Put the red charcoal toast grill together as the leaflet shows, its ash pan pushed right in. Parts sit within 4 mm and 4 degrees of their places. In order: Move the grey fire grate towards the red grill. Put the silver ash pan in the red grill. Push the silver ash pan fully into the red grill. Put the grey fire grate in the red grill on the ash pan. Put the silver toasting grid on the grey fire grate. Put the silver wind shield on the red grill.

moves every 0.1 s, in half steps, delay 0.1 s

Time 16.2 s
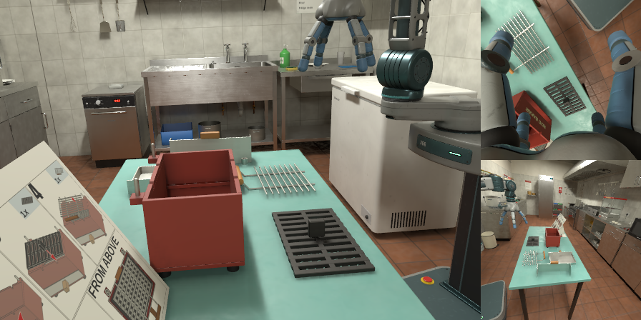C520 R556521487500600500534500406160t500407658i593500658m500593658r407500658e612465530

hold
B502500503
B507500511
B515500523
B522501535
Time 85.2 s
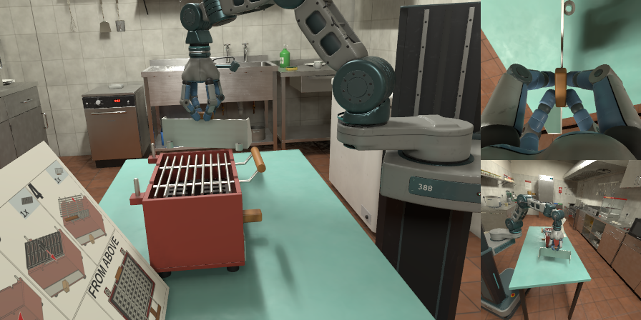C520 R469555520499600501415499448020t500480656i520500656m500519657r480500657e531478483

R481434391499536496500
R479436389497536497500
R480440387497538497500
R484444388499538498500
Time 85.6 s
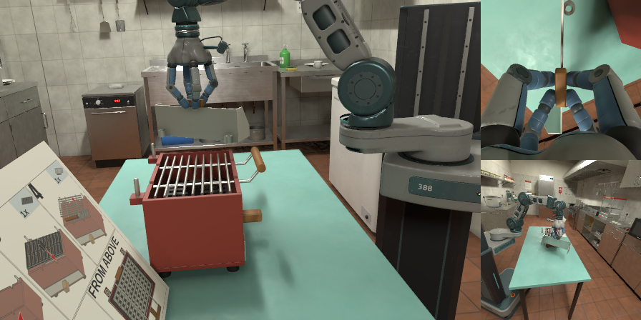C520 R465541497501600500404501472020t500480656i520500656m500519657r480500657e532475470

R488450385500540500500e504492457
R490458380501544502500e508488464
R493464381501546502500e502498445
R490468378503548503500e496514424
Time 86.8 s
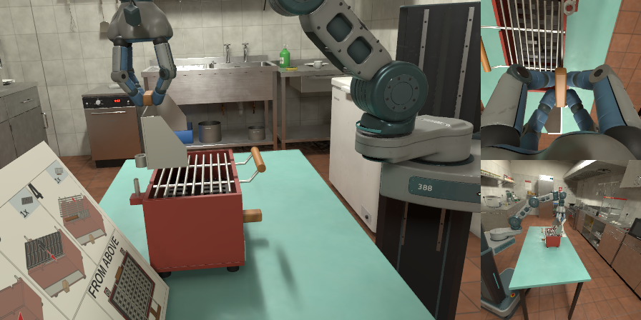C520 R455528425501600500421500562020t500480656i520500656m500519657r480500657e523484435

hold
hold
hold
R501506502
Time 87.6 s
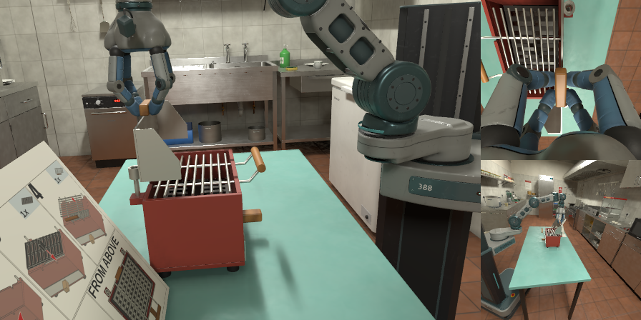C520 R454532423500600501423499564020t500480656i520500656m500519657r480500657e524484433

R501526502
R502528499
R502526499
R502516499i464499474m499463472r537499472
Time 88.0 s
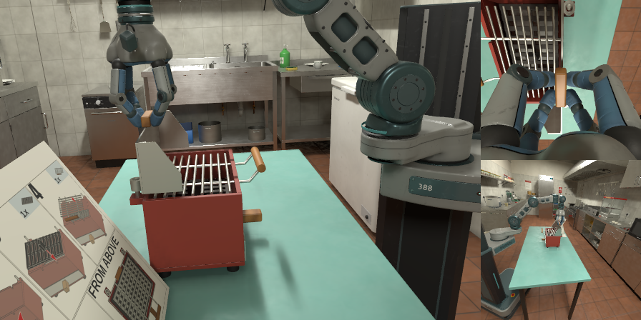C520 R454537423500600501423499564020t500480656i520500656m500519657r480500656e525484433

Ri464499474m499463472r537499472
Ri464499474m499463472r537499472
Ri464499474m499463472r537499472
R501502502t500517491i472499482m499470481r530499481
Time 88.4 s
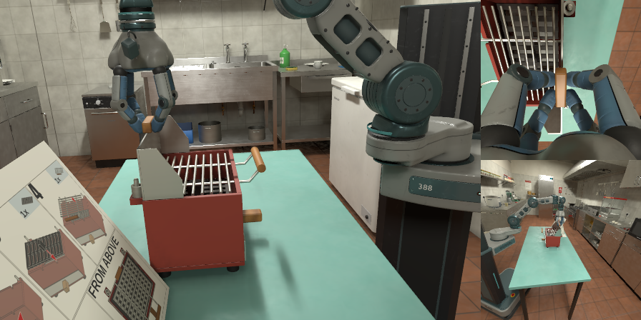C520 R455539423500600501423499564020t500480656i520500656m500519657r480500656e525485432

Rt500506497i490500495m500489495r511500495
R498502501t500499500i501500500m500501500r499500500
Rt500497500i503500500m500503500r497500500
Rt500496500i504500500m500505500r496500500
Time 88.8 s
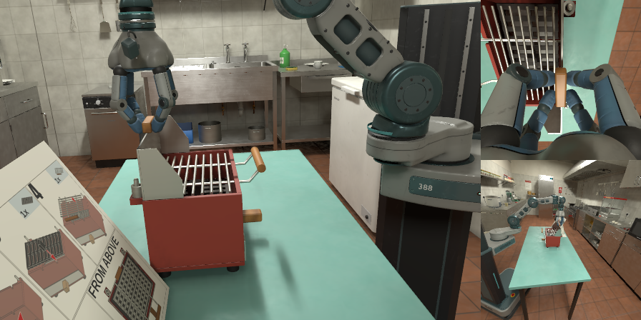C520 R455539423500600501423499564024t500478656i522500657m500521657r478500657e525485432

Rt500490501i511500500m500512500r490500500
Rt500488501i512500501m500512500r489500500
Rt500493501i507500501m500507500r492500500
Rt500499500m500502500r497500500
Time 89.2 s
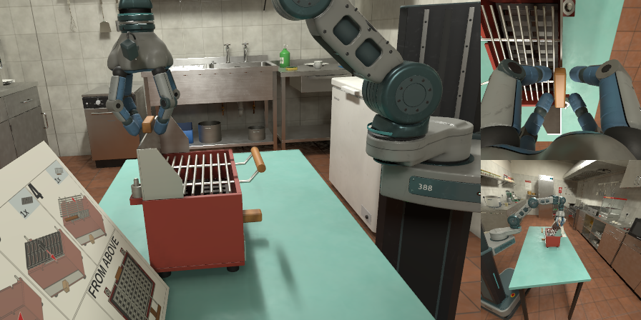C520 R454539423500600501423499564046t500467657i532500657m500532657r468500657e525485432

Rt500501500
Rm500499500r501500500
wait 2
R500482500t500487500i513500500m500513500r487500500
R502462501t500478500i522500500m500522500r478500500e501478516
R514452506499500502500i519500500
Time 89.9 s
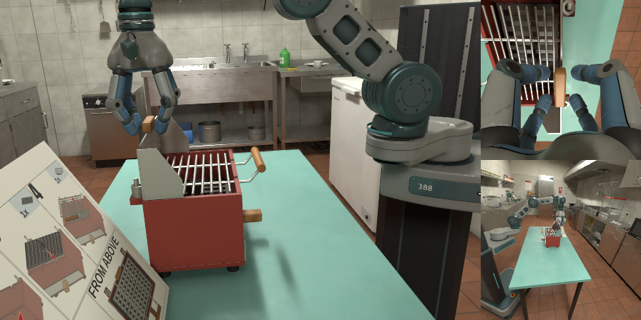C520 R454538423500600501423499564052t500464657i535500658m500535657r465500657e525485432

R532454509499500504500t500490500
R564462512498500507500r496500500
R589470519497500511500
R607474528496500514500
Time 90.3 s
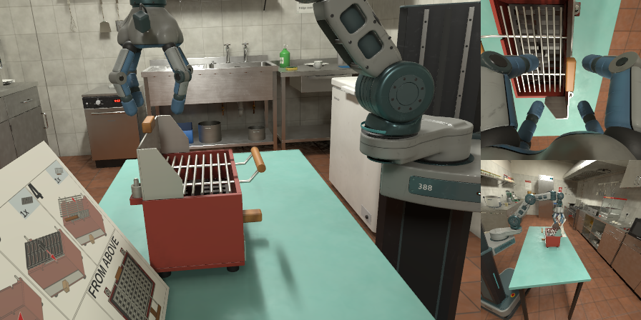C520 R461529425496600500423497564089t500446657i554500658m500554657r446500657e534476434

R611476529498500513500
R609478527497500511500
R599480524497500511500
R579484520499502509500
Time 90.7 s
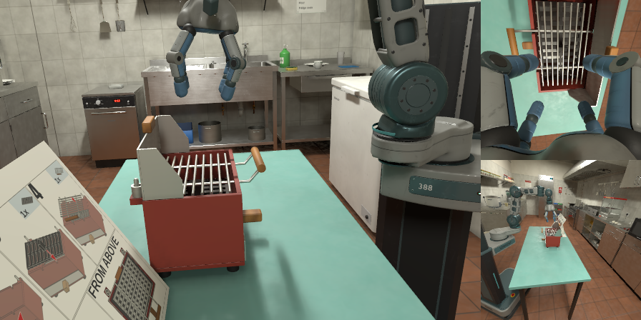C520 R483524430485599497424491564090t500445657i554500658m500554657r446500657e564465433

R557488514499502504500
R527494506500500500500
R507498504
hold
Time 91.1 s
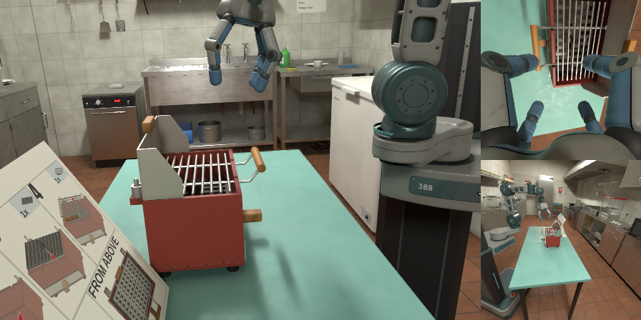C520 R496521433480598496425487565090t500445657i554500658m500554657r446500657e580465432

hold
hold
hold
hold
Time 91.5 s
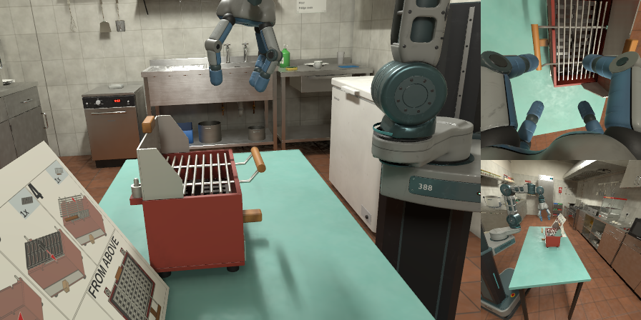C520 R496521433481598496424488564090t500445657i554500658m500554657r446500657e580465432

hold
hold
hold
hold
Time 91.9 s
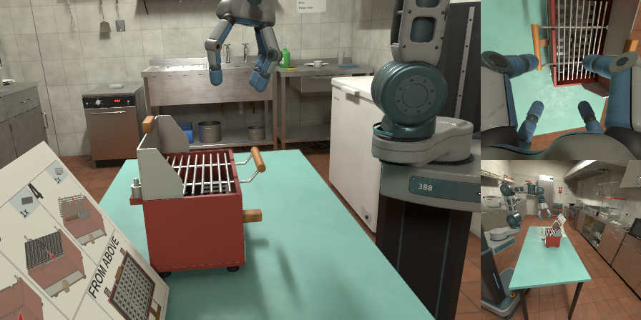C520 R496521433481598496424488564090t500445657i554500658m500554657r446500657e579465432

hold
hold
hold
hold
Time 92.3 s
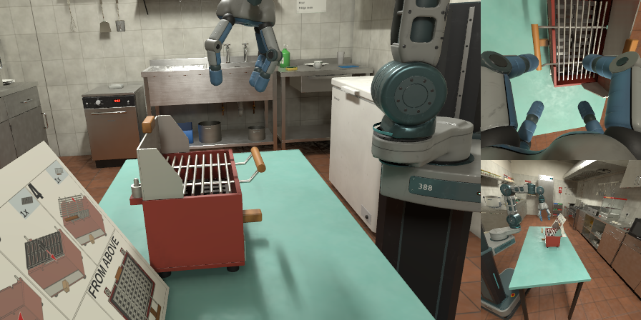C520 R496521433481598496424488564090t500445657i554500658m500554657r446500657e579465432

done
